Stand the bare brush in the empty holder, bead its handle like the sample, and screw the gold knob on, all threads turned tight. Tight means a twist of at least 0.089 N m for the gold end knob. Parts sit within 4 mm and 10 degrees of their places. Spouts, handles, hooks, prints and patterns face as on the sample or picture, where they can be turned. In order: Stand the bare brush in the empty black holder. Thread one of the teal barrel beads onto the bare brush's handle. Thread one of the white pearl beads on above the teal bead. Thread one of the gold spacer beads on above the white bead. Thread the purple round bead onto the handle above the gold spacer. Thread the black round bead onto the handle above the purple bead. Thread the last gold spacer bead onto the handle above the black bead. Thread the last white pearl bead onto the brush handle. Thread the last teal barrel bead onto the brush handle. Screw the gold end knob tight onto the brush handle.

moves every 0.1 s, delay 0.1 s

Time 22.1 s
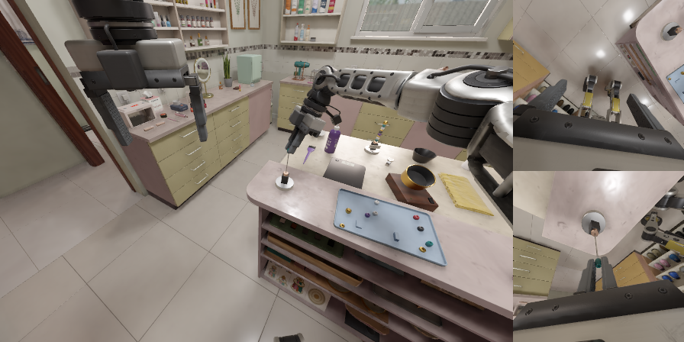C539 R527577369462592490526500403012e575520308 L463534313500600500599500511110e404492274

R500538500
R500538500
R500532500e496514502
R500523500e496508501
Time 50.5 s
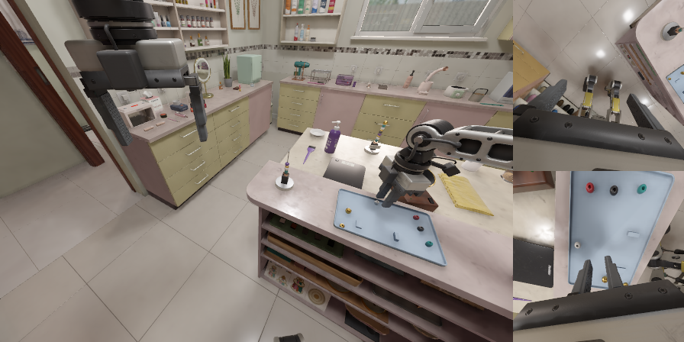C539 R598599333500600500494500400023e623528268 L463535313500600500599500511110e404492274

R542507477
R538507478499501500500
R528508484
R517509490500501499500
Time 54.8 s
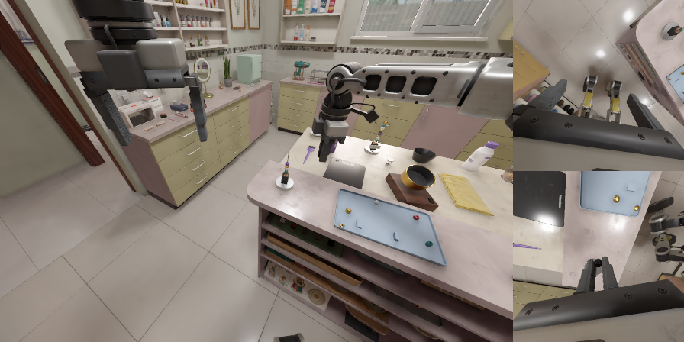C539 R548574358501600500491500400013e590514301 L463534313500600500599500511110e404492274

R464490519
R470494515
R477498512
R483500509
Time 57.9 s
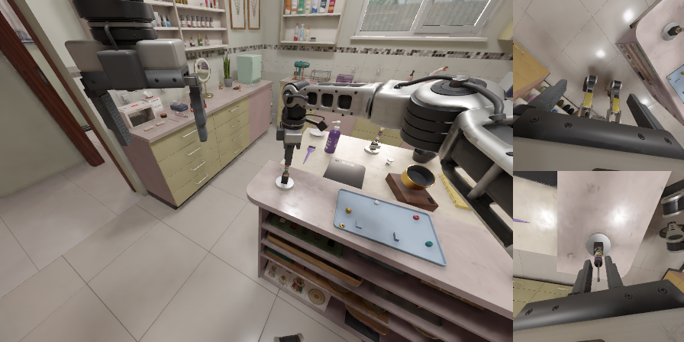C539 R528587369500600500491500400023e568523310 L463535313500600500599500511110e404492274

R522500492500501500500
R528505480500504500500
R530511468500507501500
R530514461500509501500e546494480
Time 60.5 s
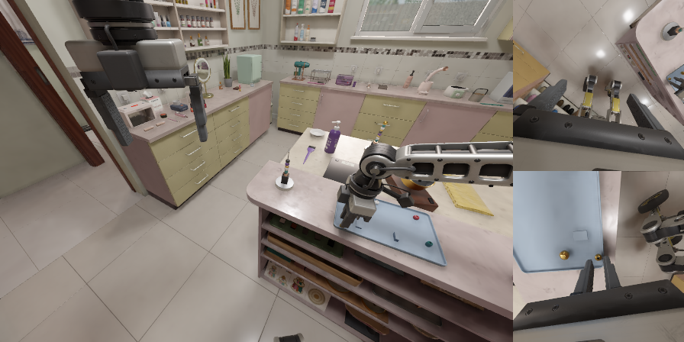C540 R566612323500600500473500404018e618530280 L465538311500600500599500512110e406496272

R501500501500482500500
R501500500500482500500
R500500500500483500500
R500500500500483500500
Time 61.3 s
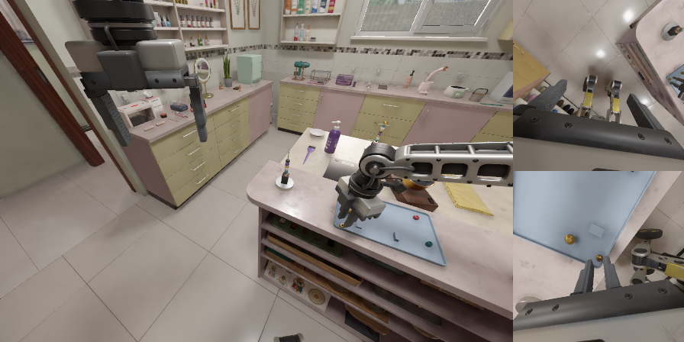C540 R567612323500600500526500404018e618530280 L465539311500600500599500512110e406496272

R501500500500483500500
R500500501500483500500e499497501
R500500501501483500500
R500500500500483500500
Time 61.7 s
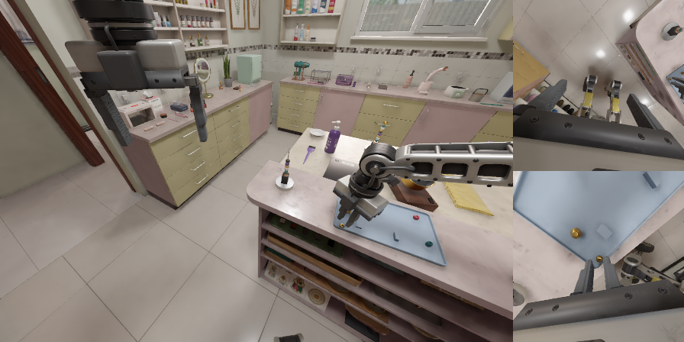C539 R565608324500600500550500413018e616526280 L463535313500600500599500511110e404492274

R500500500500482500500
R500500501500482500500
R501500501500483500500
R501500501500483500500
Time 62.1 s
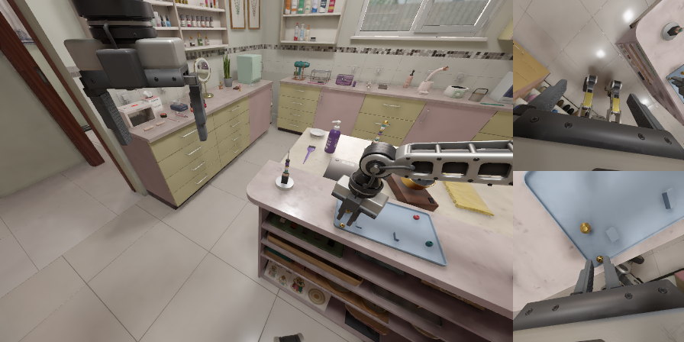C539 R565607324500600500572500430018e616526280 L463534313500600500599500511110e404492274

R500500500500484500500
R500500500500485500500
R500500500500488500500
R500500500500493500500
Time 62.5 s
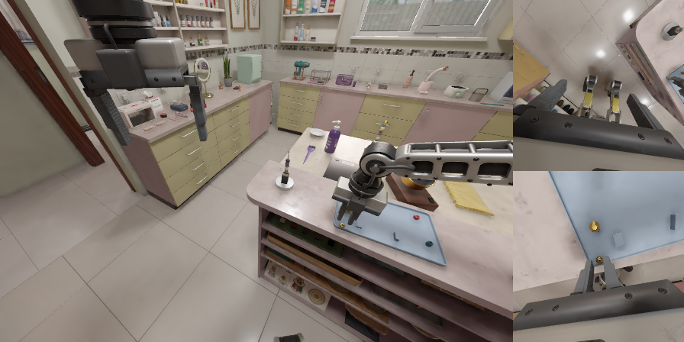C539 R565607325500600500587500450018e616526280 L463534313500600500599500511110e404492274

R500500500500497500500
hold
hold
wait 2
R500507500e498498503
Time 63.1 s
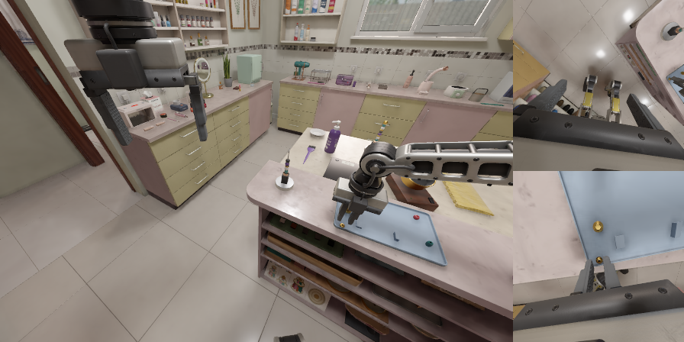C539 R565607325500600500590500456018e616526280 L463534313500600500599500511110e404492274

R501513500
R501513500
R500510500
R500505500
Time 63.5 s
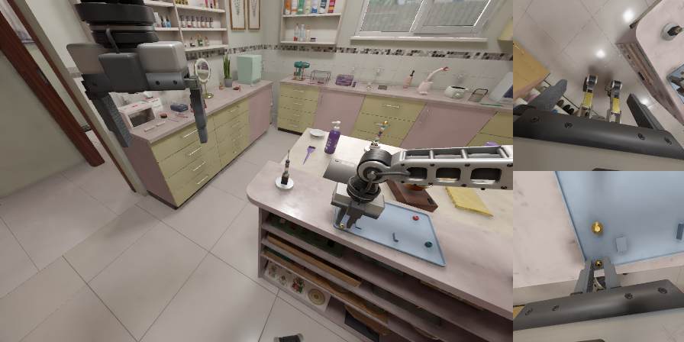C540 R567616324500600500590500457018e617531281 L465539311500600500599500512110e406496272

hold
R500500500
R500500500500500500491
hold
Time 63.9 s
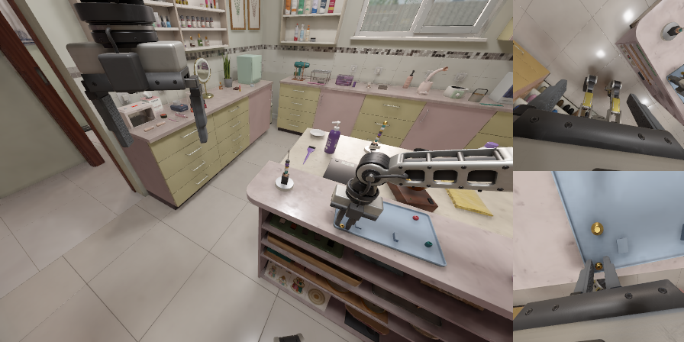C540 R567618324500600500590500457018e617532282 L465539311500600500599500512110e406496272

hold
hold
R500495500
R500487500
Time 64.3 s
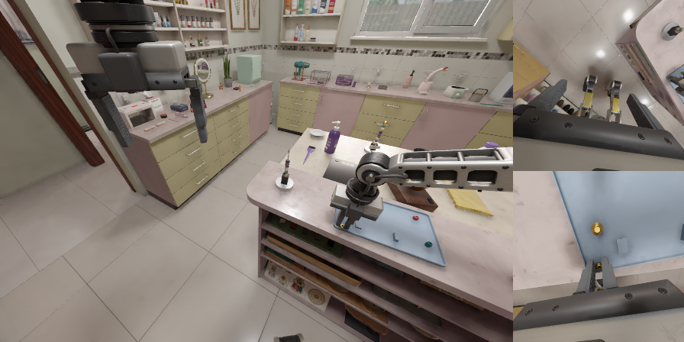C540 R567617324500600500590500457013e617532282 L465539311500600500599500512110e406496272

R496478505500502500500
R489472513500507500500
R483469521500512500500
R479470526500515500500
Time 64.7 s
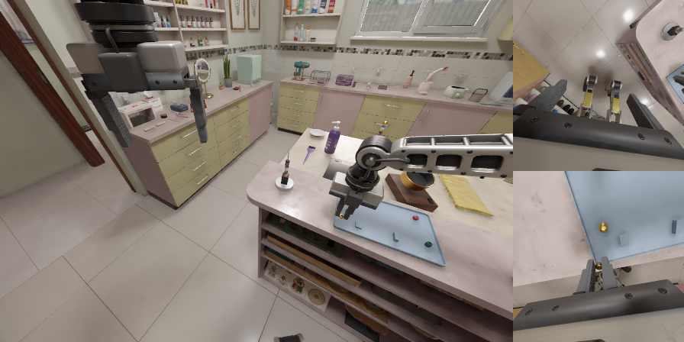C540 R564607328500600500587500450013e616529282 L465539311500600500599500512110e406496272

R476472529500517500500e476486523
R475472530500518500500e473484523
R475472530500518500500
R476472530500517500500
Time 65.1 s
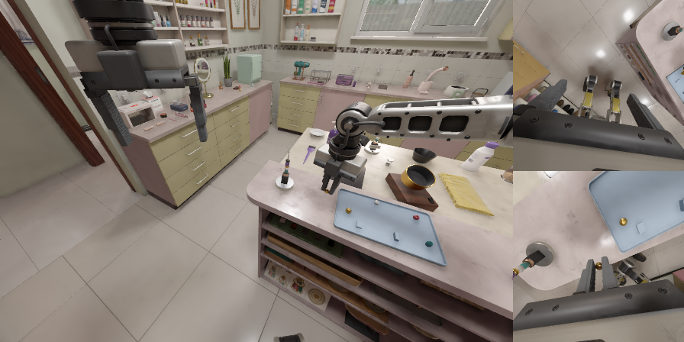C539 R552590341500600500570500429013e605519292 L463534313500600500599500511110e404492274

R476473529500517500500
R475472529501517500500
R476473529501517500500
R476475529500517500500
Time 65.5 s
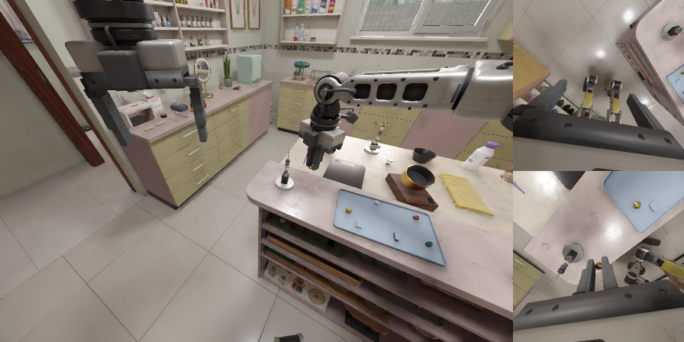C540 R543582353500600500550500413013e593518300 L465539311500600500599500512110e406496272

R477481528500515500500
R480488525501511500500
R483494521501508500500
R487498517500506500500
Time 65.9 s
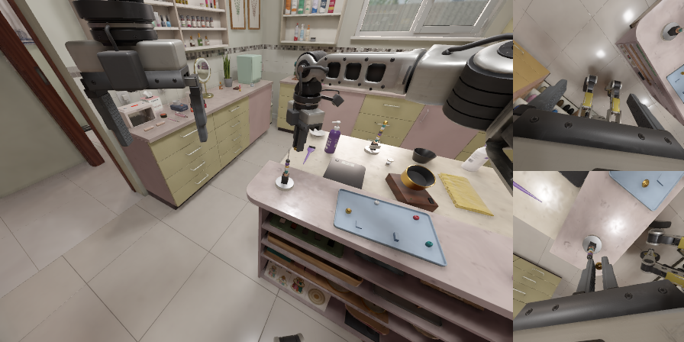C540 R533574365500600500532500405013e578516306 L465539311500600500599500512110e406496272

R491500512500503500500
R496501505501501500500
hold
hold
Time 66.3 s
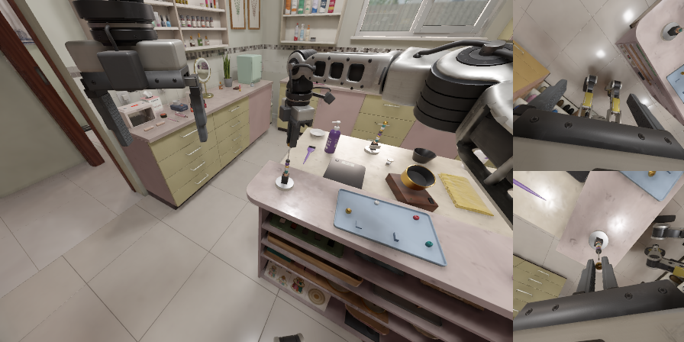C540 R530574369500600500527500404013e569518308 L465539311500600500599500512110e406496272

hold
hold
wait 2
R500506501
R501511501
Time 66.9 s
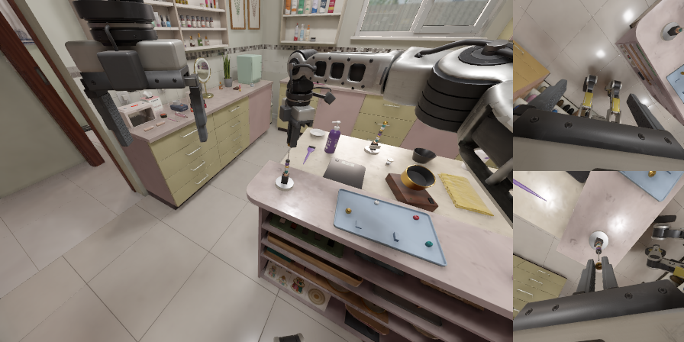C540 R530574369500600500527500404013e570518308 L465539311500600500599500512110e406496272

R501512501
R500511500
R500515500
R500519500
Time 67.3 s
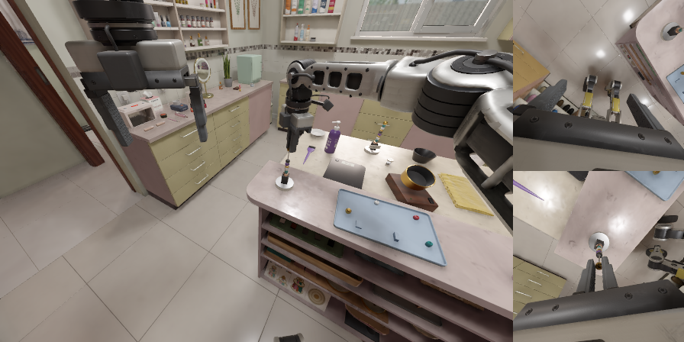C540 R530580369500600500527500404013e570520309 L465539311500600500599500512110e406496272

R500520500
R500517500
R500510500
hold
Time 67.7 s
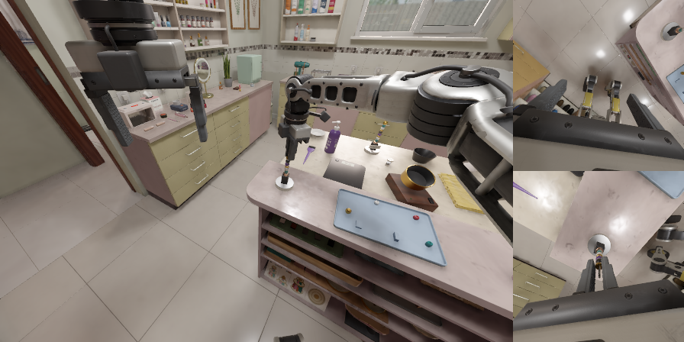C540 R530588369500600500527500404013e570524309 L465539311500600500599500512110e406496272

hold
hold
R500500500500500500510
hold
hold
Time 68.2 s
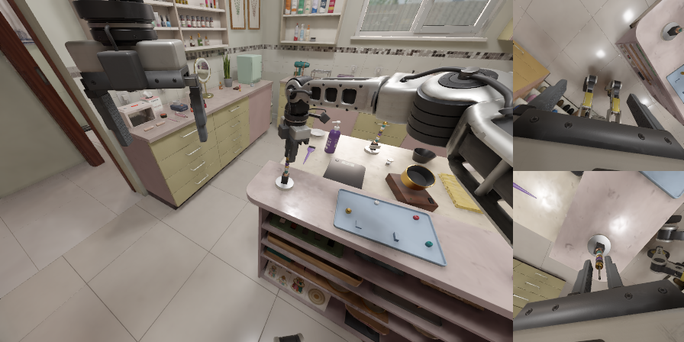C540 R530588369500600500527500404023e570524309 L465539311500600500599500512110e406496272

hold
R504499501
R511497503
R522499502500498500500e512496497
R534503497500495500500
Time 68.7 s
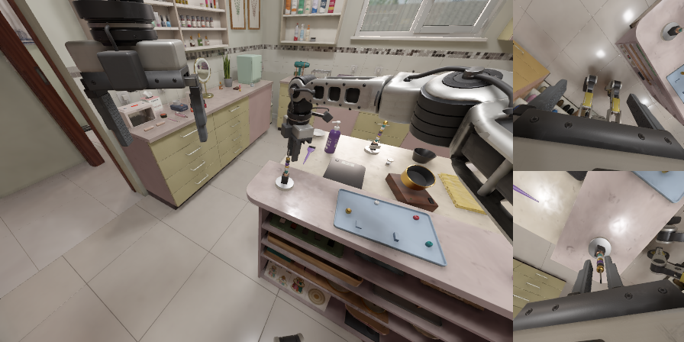C540 R534587370500600500528500404023e572524309 L465539311500600500599500512110e406496272

R541507490500491500500
R544511485499488500500
R544514483499487500500
R544514482500487500500
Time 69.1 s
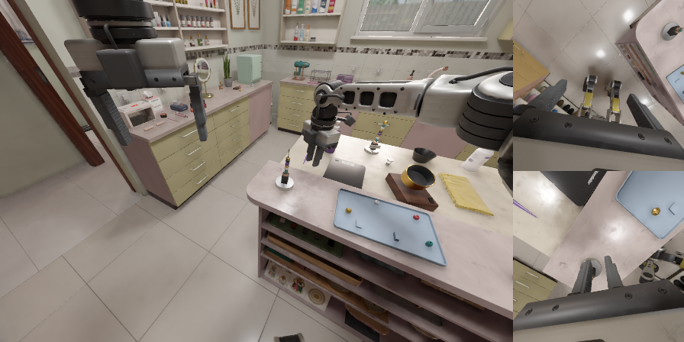C539 R550587366500600500541500409023e584519305 L463534313500600500599500511110e404492274

R544513482500487500500
R544513482500487500500
R544514482500487500500
R545514482500487500500e528505477
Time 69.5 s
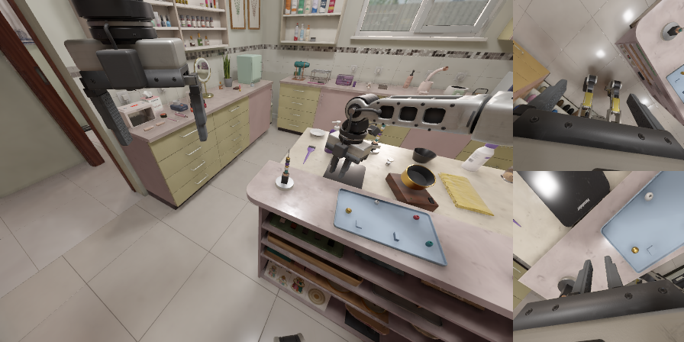C539 R570593358500600500558500419023e600522296 L463534313500600500599500511110e404492274

R545514482499486499500e524503477
R544513482499486499500
R542513483500487500500
R540512484500489500500
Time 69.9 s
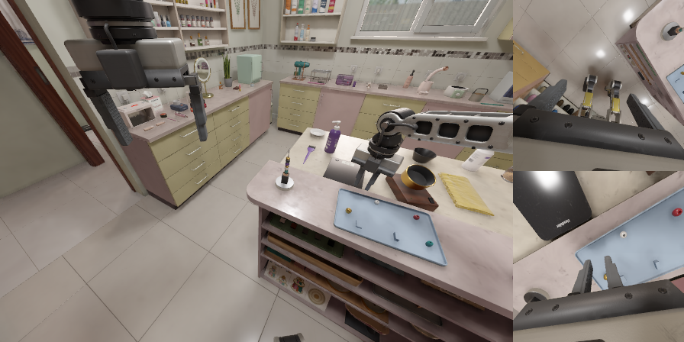C539 R589599350500600500574500433023e611524286 L463534313500600500599500511110e404492274

R532511487500491500500
R520511492500493500500
R511512496
R505511498500499499500
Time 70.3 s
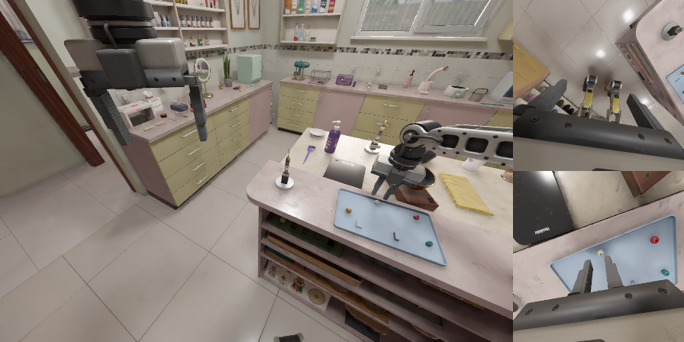C539 R601604345500600500582500442023e617527278 L463534313500600500599500511110e404492274

R502508499
hold
R500501501
hold
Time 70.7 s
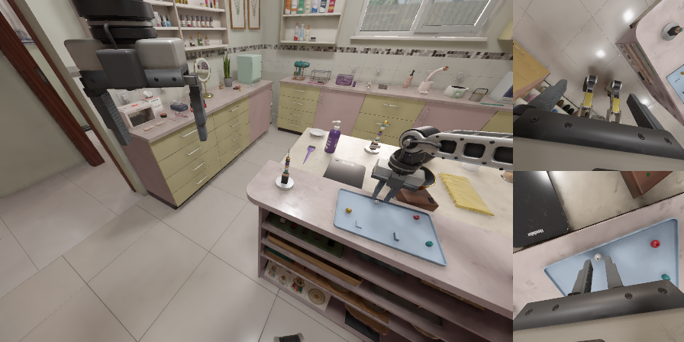C539 R602607344501600500582500443023e618528278 L463534313500600500599500511110e404492274

hold
hold
R500505499
R499511499
R499513499
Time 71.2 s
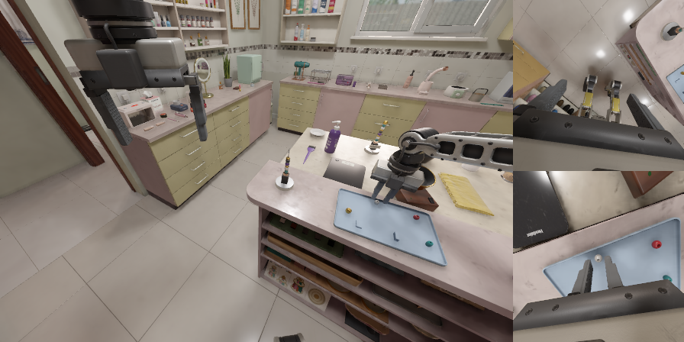C539 R602609344501600500582500443023e617529278 L463534313500600500599500511110e404492274

R500511500
R500506500
R500502500
R500500500
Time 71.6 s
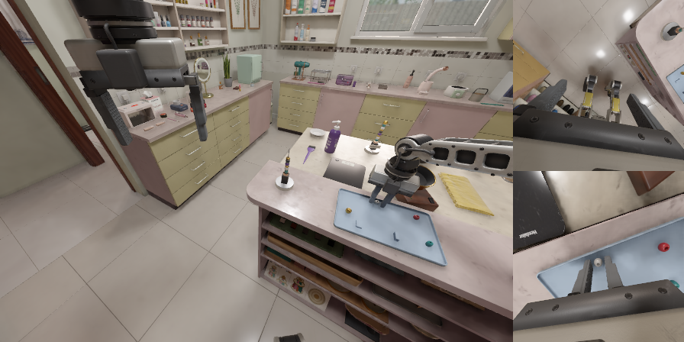C539 R602612344501600500582500443023e617530279 L463534313500600500599500511110e404492274

R500500500500500501487
hold
R500500500500500500500
hold
R500498500
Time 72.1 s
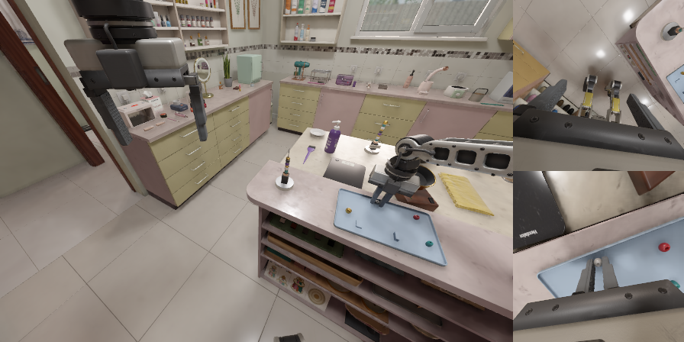C539 R602612344500600500582500443014e617530279 L463534313500600500599500511110e404492274

R500491500
R497482501
R486475505500504500500
R474472509500508500500e492487511
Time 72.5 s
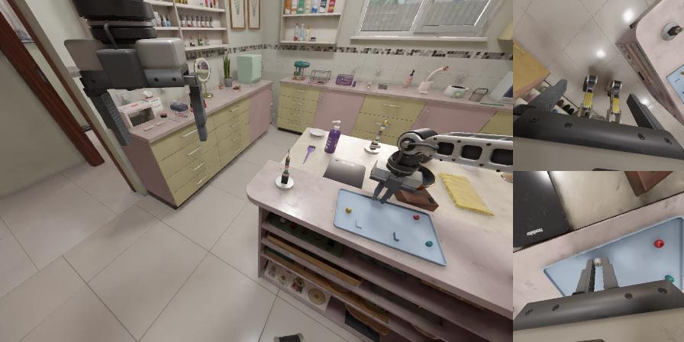C539 R601607345500600500581500442014e617529278 L463534313500600500599500511110e404492274

R463473512499510500500
R458475513500511500500
R457476514500512500500
R457476514500512500500
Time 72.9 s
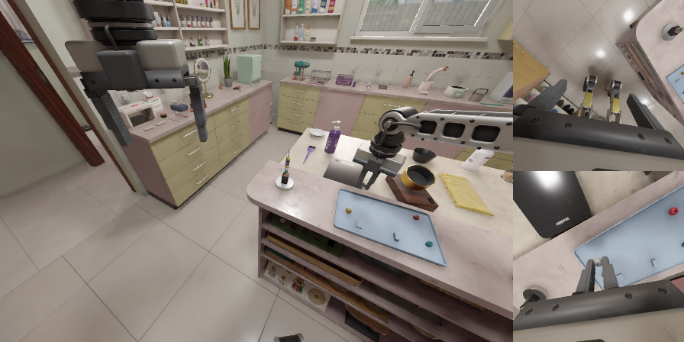C539 R584596350500600500571500430014e613524284 L463535313500600500599500511110e404492274

R456477515500512500500
R456477515500512500500
R456476514500512500500e471486520
R456476514500512501500e469485519
